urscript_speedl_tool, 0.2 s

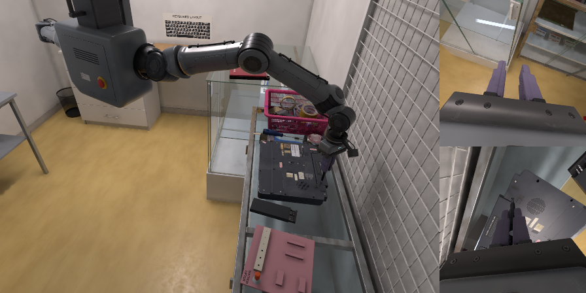R 409 673 771, 0 100 0, -87 0 -50, 9. L -384 593 1592, 74 67 3, 4 0 -100, 26. Base. Camera 1758, 1 60 80, 100 -2 0

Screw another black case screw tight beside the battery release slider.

speedl(in_tool([0.000, 0.001, 0.003, -0.01, -0.01, -2.07]), a=5) # right
rq_move(254) # right
speedl(in_tool([0.000, 0.000, 0.000, 0.00, 0.00, 0.00]), a=5) # left
rq_move(183) # left
set_base([0.000, 0.000, 0.00])
